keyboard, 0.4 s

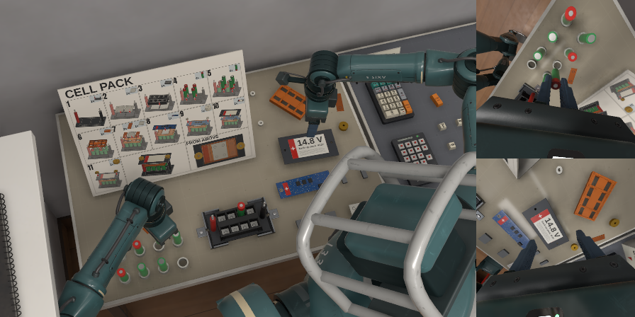R 199 1227 714, 0 100 0, 7 0 100, 78. L -161 1236 420, 0 100 0, -70 0 72, 17. Base. Camera 2144, 1 90 44, 100 -2 0

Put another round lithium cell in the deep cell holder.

L> d41 r30 s2 e7 x7
